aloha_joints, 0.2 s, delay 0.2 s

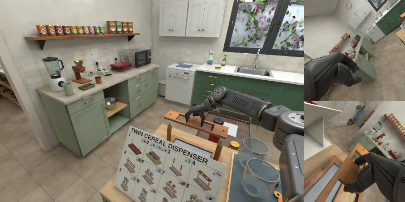R joints 98 71 -107 60 125 -58 -52, 554 -519 236, 0 0 -100, 86 51 0, 60, tips 12 5 105, 20 78 106, 5 78 105, -9 36 47, -18 35 43. L joints 115 73 -92 96 102 -52 -9, 571 330 456, 36 -11 -93, -79 50 -36, 16, tips 13 -25 105, 20 -53 105, 5 -54 106, -8 -34 55, -18 -33 50. Torso joints 851. Base. Head -28 27. Camera 134 -43 671, 79 -41 -46, -47 -88 0
[2.008, 1.275, -1.613, 1.677, 1.785, -0.906, -0.152, 0.20, 0.013, -0.025, 0.105, 0.020, -0.053, 0.105, 0.005, -0.054, 0.106, -0.008, -0.034, 0.055, -0.018, -0.033, 0.050, 1.718, 1.236, -1.864, 1.044, 2.187, -1.012, -0.908, 0.75, 0.012, 0.005, 0.105, 0.020, 0.078, 0.106, 0.005, 0.078, 0.105, -0.009, 0.036, 0.047, -0.018, 0.035, 0.043, 0.851, 0.000, 0.000, 0.000, -0.485, 0.476]

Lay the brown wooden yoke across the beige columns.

[2.007, 1.274, -1.614, 1.677, 1.785, -0.906, -0.153, 0.21, 0.013, -0.024, 0.105, 0.020, -0.053, 0.105, 0.005, -0.053, 0.106, -0.008, -0.034, 0.055, -0.018, -0.033, 0.050, 1.657, 1.227, -1.860, 1.028, 2.218, -0.973, -0.934, 0.56, 0.016, 0.047, 0.094, 0.019, 0.054, 0.105, 0.004, 0.056, 0.101, -0.009, 0.036, 0.047, -0.018, 0.035, 0.042, 0.851, 0.000, 0.000, 0.000, -0.485, 0.476]
